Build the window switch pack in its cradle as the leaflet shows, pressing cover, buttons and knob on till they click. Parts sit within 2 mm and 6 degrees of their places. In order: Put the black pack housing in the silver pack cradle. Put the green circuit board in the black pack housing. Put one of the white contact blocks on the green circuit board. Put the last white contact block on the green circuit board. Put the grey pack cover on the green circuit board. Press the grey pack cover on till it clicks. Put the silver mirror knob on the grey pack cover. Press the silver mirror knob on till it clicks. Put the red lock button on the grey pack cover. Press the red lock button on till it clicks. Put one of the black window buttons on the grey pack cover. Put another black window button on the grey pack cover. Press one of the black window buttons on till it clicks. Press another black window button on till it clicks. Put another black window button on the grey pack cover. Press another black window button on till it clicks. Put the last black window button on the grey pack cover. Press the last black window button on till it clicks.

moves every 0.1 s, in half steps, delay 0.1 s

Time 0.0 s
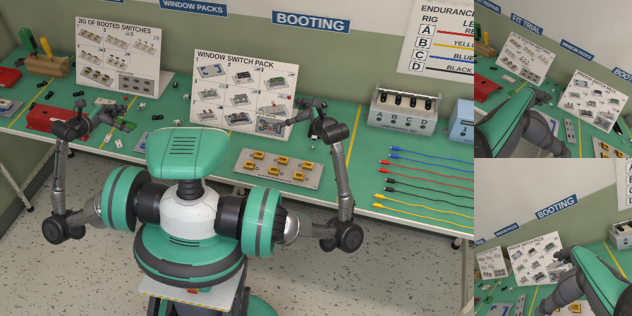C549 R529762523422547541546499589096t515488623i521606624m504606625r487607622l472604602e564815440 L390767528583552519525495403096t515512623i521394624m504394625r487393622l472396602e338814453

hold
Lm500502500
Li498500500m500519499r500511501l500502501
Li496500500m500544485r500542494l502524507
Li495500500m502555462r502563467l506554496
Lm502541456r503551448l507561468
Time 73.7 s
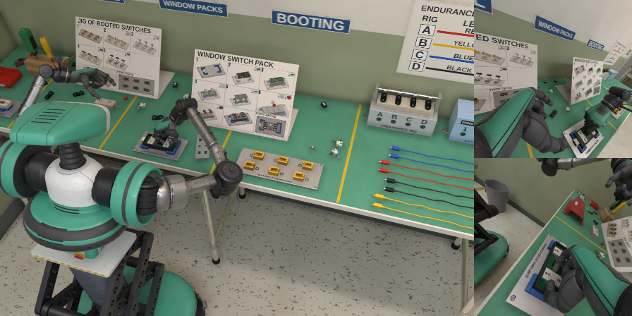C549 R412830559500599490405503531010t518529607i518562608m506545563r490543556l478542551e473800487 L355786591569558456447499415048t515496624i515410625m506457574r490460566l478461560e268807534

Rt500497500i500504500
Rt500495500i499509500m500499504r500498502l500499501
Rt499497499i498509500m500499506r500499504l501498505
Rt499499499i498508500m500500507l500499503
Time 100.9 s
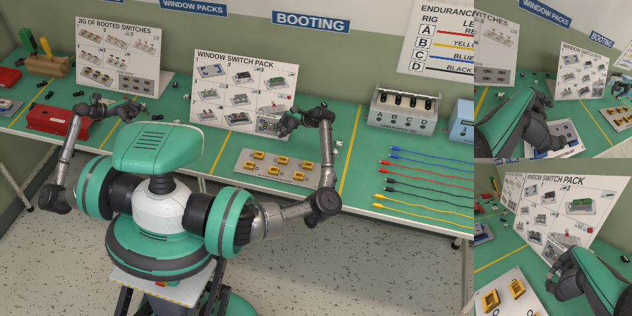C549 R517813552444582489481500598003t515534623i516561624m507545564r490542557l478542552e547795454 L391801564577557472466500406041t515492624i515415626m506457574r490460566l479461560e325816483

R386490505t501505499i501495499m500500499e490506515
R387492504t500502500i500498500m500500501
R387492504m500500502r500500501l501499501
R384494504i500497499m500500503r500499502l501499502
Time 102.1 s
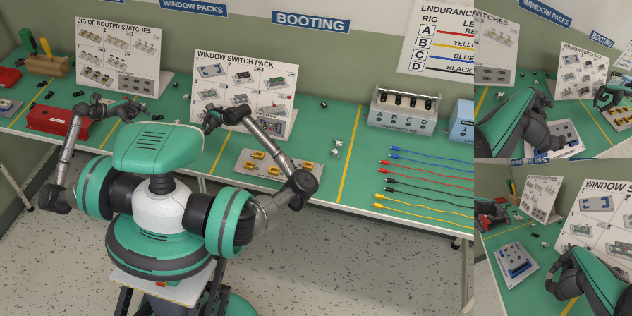C549 R446811556444582488480501598004t515534624i516561625m506544566r490542559l478541554e528798477 L391801564577557472466500406041t515492624i515415626m506457574r490460566l479461560e325816483

R403502503t500505499i501494499
R419500503503500499500t500506498i501493498m500500499r500500499l501500499e456494531
R438500501t500507498i501492497m500500498r500501498l500501498e465492524
R466500500i501493498
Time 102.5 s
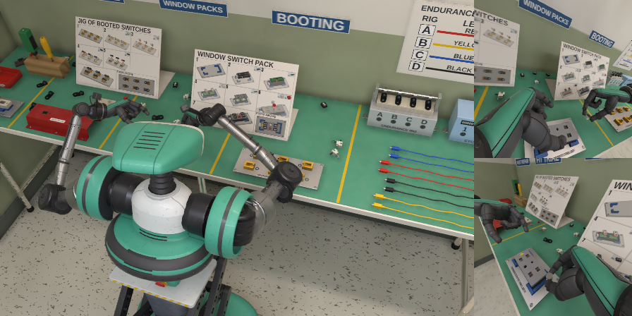C549 R427812557444582488479501598003t515534624i516561625m506544566r490542559l479541553e518797484 L391801564577557472466500406041t515492624i515415626m506457574r490460566l479461560e325816483

R488500501t501504499i501497499
Rm500500501r500500501l501499501
Rt501503499i500497499
Ri500496499m500500502r500499502l501499502
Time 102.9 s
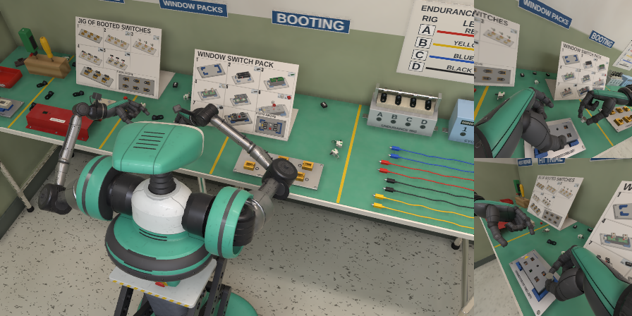C549 R424812557444582488480500598004t515534624i516561625m506544565r490542558l478541552e517797485 L391801564577557472466500406041t515492624i515415626m506457574r490460566l479461560e325816483

hold
R486502506
R460506520500502500500
R439510529502504501500
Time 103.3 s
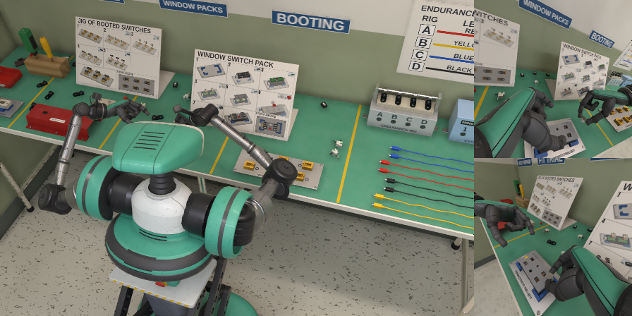C549 R422812558444582488480500598004t515534624i516561625m506544566r490542559l479541554e514797486 L391801564577557472466500406041t515492624i515415626m506457574r490460566l479461560e325816483

R434514531501504503500t500504499
R443520526501504503500t501505499i501494498r500500499
R458528519t501506499i501493498m500500499l500500499
R477530510t501508498i501492498m500500498r500501498l500501498
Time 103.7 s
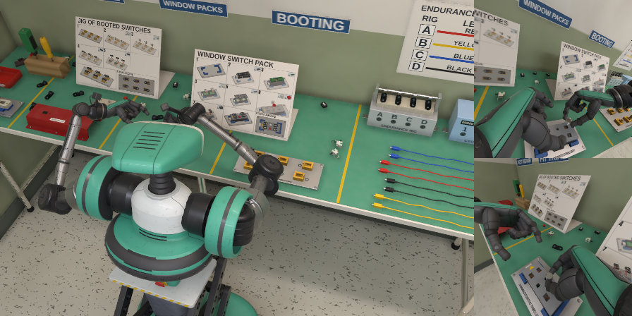C549 R410816564443581489482500598003t515534624i516561625m506544566r490542559l479540554e503798490 L391801564578557472466500406041t515492624i515415626m506457574r490460566l479461560e325816483

R491524504t500507498i500494498m500501497r500501498
R498516499t500503499i500497499m500500499
R501512498m500500501r500500501l500500501
Rm500499502
